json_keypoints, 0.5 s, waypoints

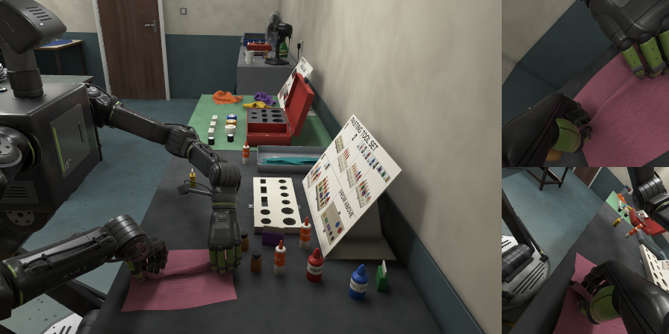R 298 -191 15, 1 1 -100, 0 100 1, 13, tips 16 39 121, 21 69 125, 4 65 124, -13 64 122, -28 66 109. L 475 -151 14, 3 -1 -100, 0 100 -1, 0, tips 16 -45 121, 21 -60 124, 4 -60 125, -12 -57 122, -28 -60 109. Base. Camera 537 -832 620, 1 90 -44, 100 -1 2
{"right": {"points": [297.2, -192.1, 134.5, 298.3, -207.9, 14.4, 298.3, -174.9, 14.7], "thumb": [16.1, 39.2, 121.5], "index": [20.6, 69.2, 124.9], "middle": [4.1, 65.1, 124.4], "ring": [-12.5, 64.1, 121.9], "little": [-27.8, 66.0, 109.2]}, "left": {"points": [471.9, -150.0, 134.4, 475.2, -141.5, 14.3, 475.2, -161.5, 14.6], "thumb": [16.2, -45.3, 121.1], "index": [21.0, -60.0, 124.2], "middle": [4.0, -59.6, 124.7], "ring": [-12.2, -57.2, 121.6], "little": [-27.9, -59.5, 109.2]}, "base": [0.0, 0.0, 0.000]}

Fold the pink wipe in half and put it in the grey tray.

{"right": {"points": [297.3, -197.8, 131.8, 298.5, -208.3, 11.8, 298.5, -188.3, 11.7], "thumb": [16.1, 42.0, 121.5], "index": [20.7, 60.7, 124.0], "middle": [4.1, 62.0, 124.4], "ring": [-12.5, 61.1, 121.9], "little": [-27.9, 62.6, 109.2]}, "left": {"points": [472.3, -150.3, 133.8, 475.6, -141.4, 13.8, 475.6, -162.0, 14.0], "thumb": [16.2, -47.9, 120.1], "index": [20.9, -56.5, 123.3], "middle": [4.0, -58.0, 124.0], "ring": [-12.2, -57.8, 121.6], "little": [-27.9, -58.6, 109.2]}, "base": [0.0, 0.1, 0.000]}
